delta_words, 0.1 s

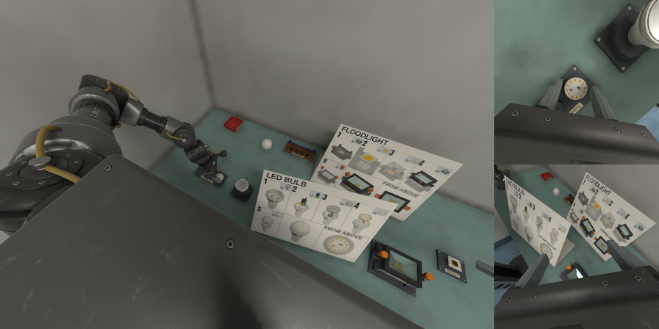R 532 379 33, -26 66 71, 83 -23 51, 110. L -139 714 395, 28 96 1, 6 0 -100, 53. Base. Head 29 57. Camera 752, 0 84 54, 100 0 0

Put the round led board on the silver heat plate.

R right 0 L down 7 near 1 tipaway 0
